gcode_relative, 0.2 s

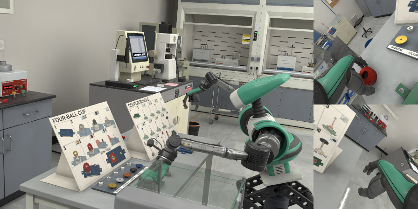R 482 -288 172, 0 1 -100, 94 -35 0, 50, tips 15 14 125, 24 80 126, 6 80 126, -10 40 66, -21 39 60. L 585 660 21, -1 1 -100, -58 -81 0, 69, tips 15 -3 125, 23 -88 126, 6 -87 126, -10 -40 66, -22 -39 60. Base. Camera 433 1820 612, 12 -97 -20, -99 -14 7

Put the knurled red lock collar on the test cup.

T1 G91 G1 X0.0 Y0.0 Z0.0 A0.0 B0.0 C0.0 S50.3
T2 G91 G1 X0.0 Y0.0 Z0.0 A0.0 B0.0 C0.0 S63.4
T2 M100 (index) 0.0 2.4 0.0
T2 M100 (middle) 0.0 2.7 0.0
